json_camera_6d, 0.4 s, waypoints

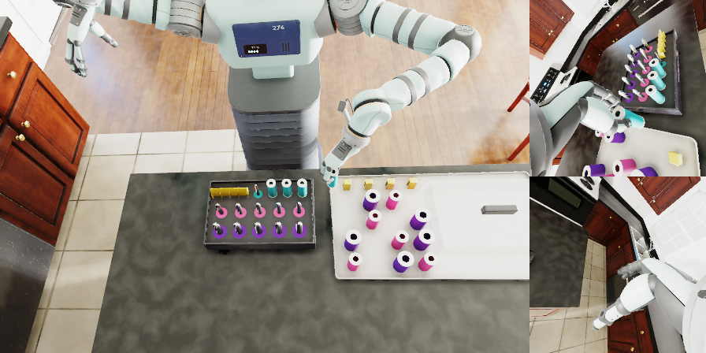R -370 -264 845, 10 47 88, -58 75 -34, 81, tips 13 -10 103, 18 89 104, 3 90 105. L 175 -11 971, 10 47 88, 72 -64 26, 19, tips 13 -24 104, 17 -56 105, 3 -56 105. Base. Camera 1046, -10 -47 -88
{"right": {"position": [-0.370, -0.264, 0.845], "rotation": [0.812, 0.471, -0.345, -0.576, 0.745, -0.337], "gripper": 0.081, "thumb": [0.013, -0.010, 0.103], "index": [0.018, 0.089, 0.104], "middle": [0.003, 0.090, 0.105]}, "left": {"position": [0.175, -0.011, 0.971], "rotation": [-0.688, -0.603, 0.404, 0.719, -0.645, 0.260], "gripper": 0.019, "thumb": [0.013, -0.024, 0.104], "index": [0.017, -0.056, 0.105], "middle": [0.003, -0.056, 0.105]}, "base": [0.000, 0.000, 0.000]}

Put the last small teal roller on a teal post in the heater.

{"right": {"position": [-0.370, -0.264, 0.845], "rotation": [0.812, 0.471, -0.346, -0.575, 0.746, -0.336], "gripper": 0.081, "thumb": [0.013, -0.010, 0.103], "index": [0.018, 0.089, 0.104], "middle": [0.003, 0.090, 0.105]}, "left": {"position": [0.077, -0.014, 0.983], "rotation": [-0.688, -0.605, 0.401, 0.719, -0.643, 0.264], "gripper": 0.004, "thumb": [0.013, -0.032, 0.102], "index": [0.017, -0.050, 0.103], "middle": [0.003, -0.054, 0.104]}, "base": [0.000, 0.000, 0.000]}
